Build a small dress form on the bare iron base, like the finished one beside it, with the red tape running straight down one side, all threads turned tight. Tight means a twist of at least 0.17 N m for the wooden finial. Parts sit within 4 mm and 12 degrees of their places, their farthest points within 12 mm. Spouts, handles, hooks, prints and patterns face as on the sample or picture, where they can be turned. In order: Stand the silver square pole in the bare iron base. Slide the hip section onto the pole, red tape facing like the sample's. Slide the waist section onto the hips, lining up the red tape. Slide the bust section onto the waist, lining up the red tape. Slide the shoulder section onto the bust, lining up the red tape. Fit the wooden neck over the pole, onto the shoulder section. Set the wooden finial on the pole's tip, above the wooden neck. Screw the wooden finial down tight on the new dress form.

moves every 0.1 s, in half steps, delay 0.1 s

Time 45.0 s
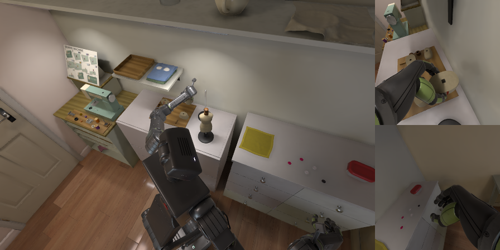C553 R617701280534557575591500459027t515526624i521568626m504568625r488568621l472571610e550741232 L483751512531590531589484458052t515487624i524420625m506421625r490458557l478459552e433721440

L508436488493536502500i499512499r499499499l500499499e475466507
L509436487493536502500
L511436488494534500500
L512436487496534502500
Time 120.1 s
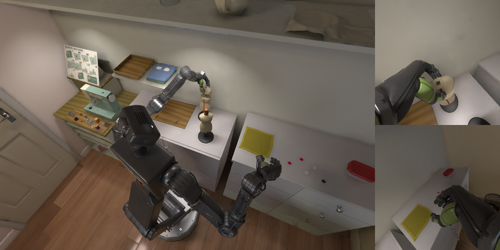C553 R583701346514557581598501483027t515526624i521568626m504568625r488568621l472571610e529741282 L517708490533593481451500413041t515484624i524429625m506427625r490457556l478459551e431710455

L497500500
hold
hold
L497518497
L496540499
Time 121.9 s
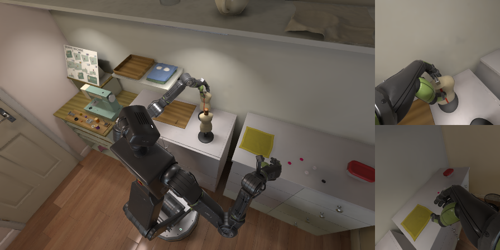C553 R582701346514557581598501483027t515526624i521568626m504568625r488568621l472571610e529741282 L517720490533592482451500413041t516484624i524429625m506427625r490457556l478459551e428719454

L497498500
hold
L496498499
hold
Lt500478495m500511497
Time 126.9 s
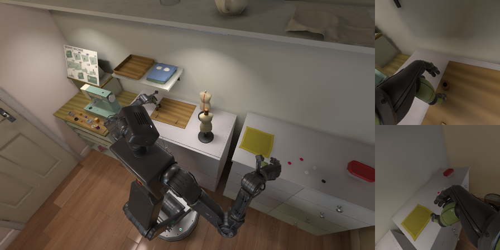C553 R582701346514557581598500483027t515526624i521568626m504568625r488568621l472571610e529741282 L412770522535593513536500407058t515488625i524416625m506415625r490460566l478461560e349733438

L513524504t500497499m500502499
L511526502t500498500m500502500
L510522501503500500500t500495500i500504500m500504500r500500499l501500499
L507518501t500501500i500501500m500501500r500501500l501500500
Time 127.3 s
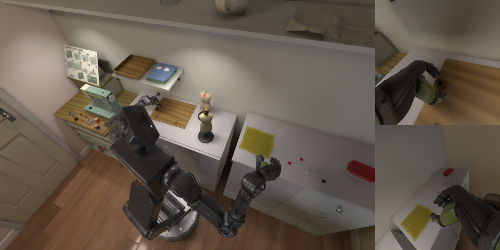C553 R582701346514557581598501483027t515526624i521568626m504568625r488568621l472571610e529741282 L415775523535593513536500407052t515486624i524420625m506419625r490460566l478461560e353736438

L504510498500500500500t500501500i500499500
Lr500500501
L499498499
hold
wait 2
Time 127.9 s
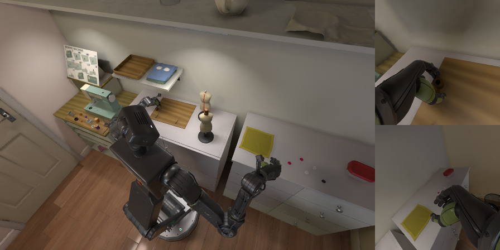C553 R582701346514557581598501483027t515526624i521568626m504568625r488568621l472571610e529741282 L416778523535593514536500407052t515486625i524420625m506420625r490460566l479461560e354738437

Lt500495500i500505500m500504500
hold
Lt500495500i500505500m500504500
Lt500496500i500505500m500504500
Lt500496500i500505500m500504500
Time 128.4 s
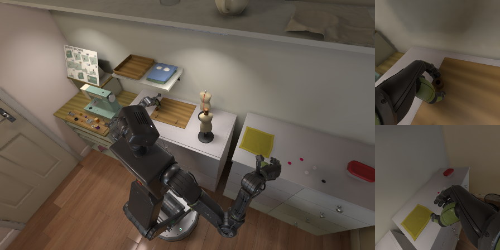C553 R582701346514557581598501483027t515526624i521568626m504568625r488568621l472571610e529741282 L416778523535593514536500407042t515481625i524425625m506424625r490460566l479461560e354738437

Lt500496500i500505500m500504500
Lt500495500i500505500m500504500
Lt500495500i500505500m501504500
Lt500495500i500505500m501504500
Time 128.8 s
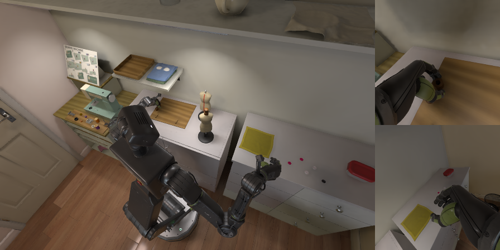C553 R582701346514557581598501483027t515526624i521568626m504568625r488568621l472571610e529741282 L416778523535593514536500407029t515475625i524432625m506430625r490460566l479461560e354738437

Lt500495500i500505500m500504500
Lt500495500i500505500m500504501
Lt500499500i500505500m500504501
Lt500495498i500502499m500501499r500500499
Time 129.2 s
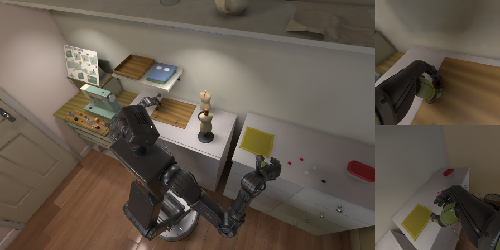C553 R582701346514557581598501483027t515526624i521568626m504568625r488568621l472571610e529741282 L416777523535593514536500407023t515473625i524436626m506433626r490460566l479461560e354738437

Lt501489497i499503499m500503498r500500497l500500498
Lt501483495i499505498m499505497l500500497
Lt501485496i499506498r500500497l501500497
L499492499i499508497m500507497r500500497l501499497
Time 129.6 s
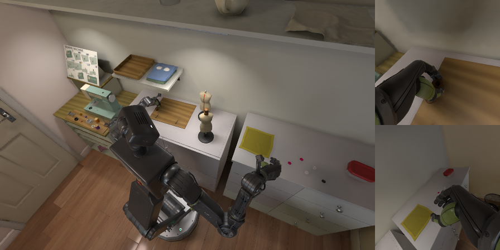C553 R582701346514557581598501483027t515526624i521568626m504568625r488568621l472571610e529741282 L416778523535593514536500407021t515471624i524437625m506433625r490460564l479461557e354738437

L500480497r500500497
L503464494504502501500i499507498m500507498r500500497l500500498
L508454488510504501500r500500497l500500498
L516446477514506502500e482484499
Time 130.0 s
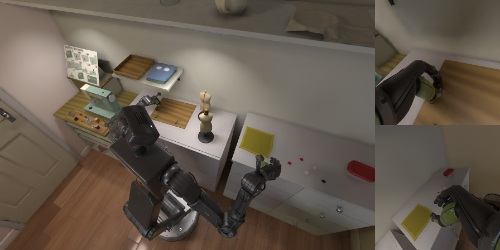C553 R582701346514557581598501483027t515526624i521568626m504568625r488568621l472571610e529741282 L417772522535593515535502406021t515471624i524437625m506433625r490460560l479461554e353737438

L525440461520508502500r500499497l500499498
L533436449527510503500
L540440442531512501500
L547444434534512501500r499499499l500499499
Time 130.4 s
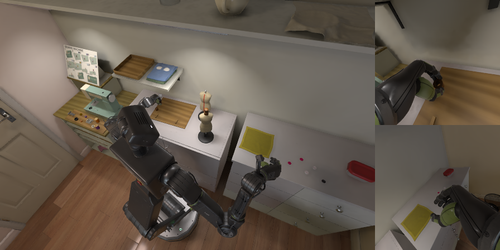C553 R582701346514557581598501483027t515526624i521568626m504568625r488568621l472571610e529741282 L423760514534589529529519406021t515471624i524437625m506433625r490459557l479460552e349735436

L552448431531512501500
L558450434528514502500e515520495
L565454438524514500500r500498499l500499499e528524502
L573456444518512501500e549532509
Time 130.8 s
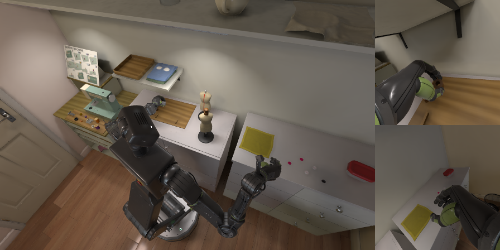C553 R582701346514557581598500482027t515526624i521568626m504568625r488568621l472571610e529741282 L435749500536582545520540411021t515471624i524437625m506433625r490459557l478459551e350739433

L580458451513510501500e572534517
L585458464504508501500e589530527
L589456473497508503500e605522534
L590454485490508502500e614508539
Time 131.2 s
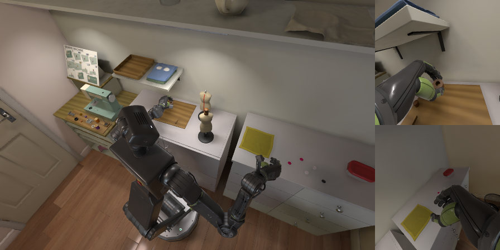C553 R582701346514557581598500482027t515526624i521568626m504568625r488568621l472571610e529741282 L453739491539578548514547413021t515471624i524437625m506434625r490457556l478458551e365746437

L590448490485510502500
L586444495480512504500
L583440498479512502500
L584436501476512502500
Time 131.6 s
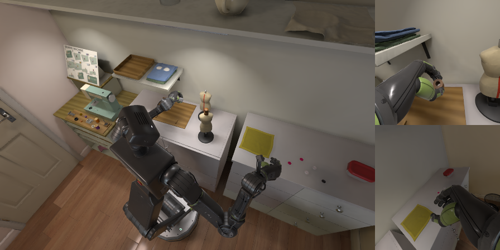C553 R583701346514557581598501482027t515526624i521568626m504568625r488568621l472571610e529741282 L472729489540585536506536407021t515471624i524437625m506434625r490457556l478458551e390745445

L581434501475514504500
L579434502476516505500
L579434502476514505500
L578434504476514505500
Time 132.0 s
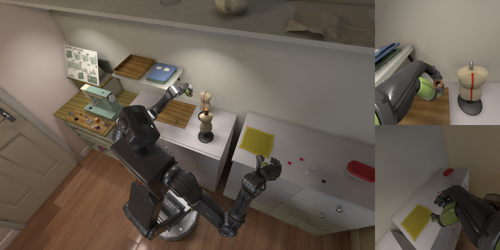C553 R583701346514557581598501482027t515526624i521568626m504568625r488568621l472571610e529741282 L491715489539591515495519402021t515471624i524437625m506434625r490457556l478458551e414734452

L577436502478514504500e578412509
L567446501480512504500e554410512
L552456502485508505500e532414513
L533468503490506502500e515436511
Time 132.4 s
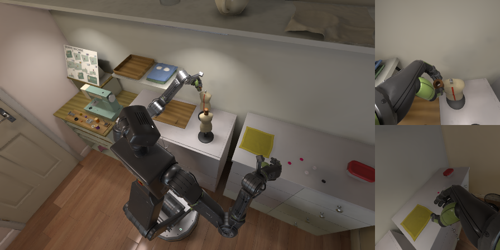C553 R583701346514557581598501482027t515526624i521568626m504568625r488568621l472571610e529741282 L507703488536593496485502401021t515471624i524437625m506434625r490457556l478458551e431715454

L511486502
L499498501
hold
hold
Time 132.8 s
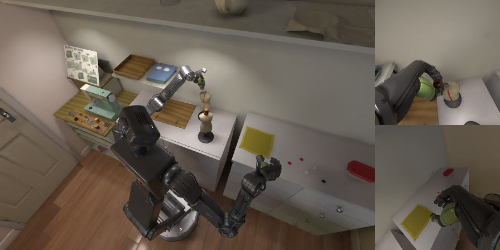C553 R582701346514557581598501483027t515526624i521568626m504568625r488568621l472571610e529741282 L510701489535593493483499402021t515471624i524437625m506434625r490457556l478458551e433707455

L497498500
L499498501
L506500500
L513502501501500501500e503488500
L516504501e504484501
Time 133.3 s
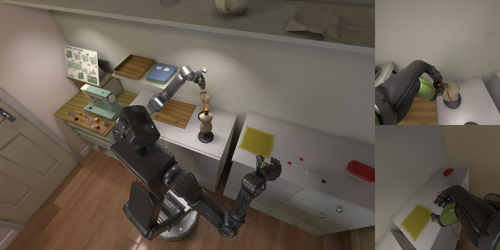C553 R583701346514557581598501483027t515526624i521568626m504568625r488568621l472571610e529741282 L512701489535593493483499401021t515471624i524437625m506434625r490457556l478458551e433707455

L514502502503498500500e501486501
L514504499503500500500e506488500
L511502500e504492498
L506504500e504496498
